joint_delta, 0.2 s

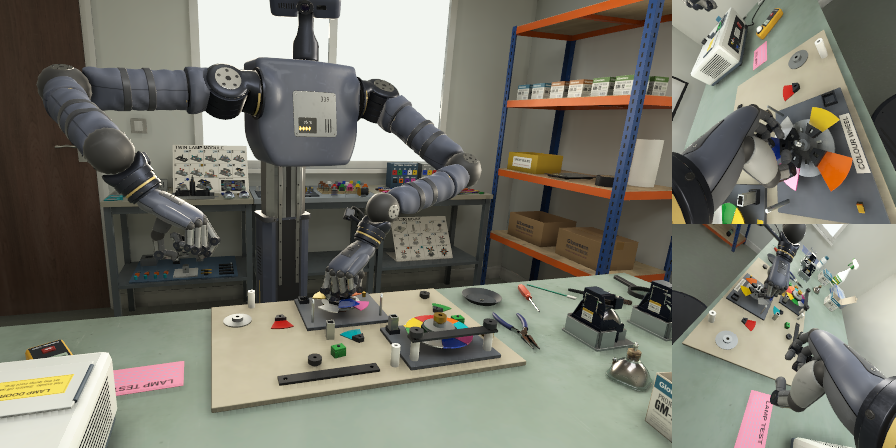R joints 34 88 -54 105 120 -53 -71, 401 -382 187, 0 0 -100, 34 94 0, 18, tips 17 24 107, 17 70 108, 6 44 74, -10 40 66, -21 39 60. L joints 56 23 -94 99 55 -46 -2, 399 -53 51, 3 7 -100, -13 99 6, 10, tips 18 -29 106, 18 -64 108, 6 -44 69, -10 -41 61, -21 -39 55. Torso joints 778. Base. Camera 1148 -489 444, -85 47 -24, 47 88 3

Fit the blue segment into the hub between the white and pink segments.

R500500500500500500500501t500501500i500500500m500500500r500501499l500500500 L497498498501482497508498t500500499i500503499m500500500r500500500l500500501 B500500500
